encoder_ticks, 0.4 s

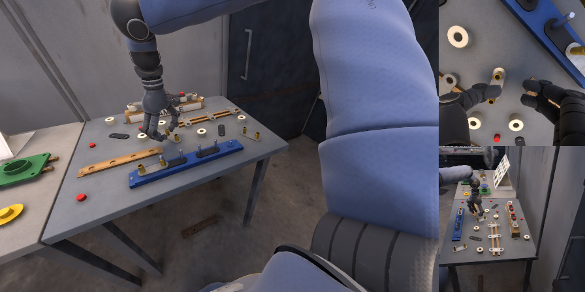R joints 133 26 -115 116 -69 33 48, 645 -57 53, -1 1 -100, -64 77 1, 34, tips 0 -29 159, 15 28 161, -15 27 160. Torso joints 408. Base. Camera 131 -40 384, 69 -33 -64, -43 -90 0
3559,2341,744,3363,1263,2420,2589,34,0,-29,159,15,28,161,-15,27,160,408,0,0,2048

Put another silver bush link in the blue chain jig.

3541,2347,732,3325,1243,2399,2683,35,0,-30,159,15,27,160,-15,28,160,408,0,0,2048
